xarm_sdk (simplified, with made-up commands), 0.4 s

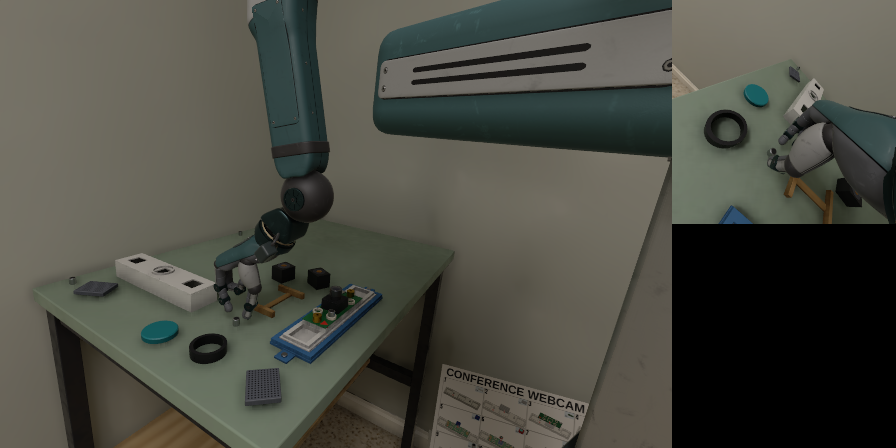R 400 223 834, 0 0 -100, 86 52 0, 12, tips 15 28 124, 15 66 125, 7 44 74. Base. Camera -107 387 1133, 79 -55 -26, -55 -83 8
arm.set_servo_cartesian([399.5, 223.0, 834.1, -180.0, 0.0, 121.2])
arm.set_gripper_position(108)
arm.move_thumb(14.8, 27.7, 124.5)
arm.move_index(14.8, 66.1, 125.3)
arm.move_middle(6.5, 43.5, 74.0)
base.move(0.0, 0.0, 0.0)

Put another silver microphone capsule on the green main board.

arm.set_servo_cartesian([404.2, 224.0, 818.2, -180.0, 0.0, 121.2])
arm.move_thumb(15.0, 27.6, 124.5)
arm.move_index(14.6, 66.4, 125.3)
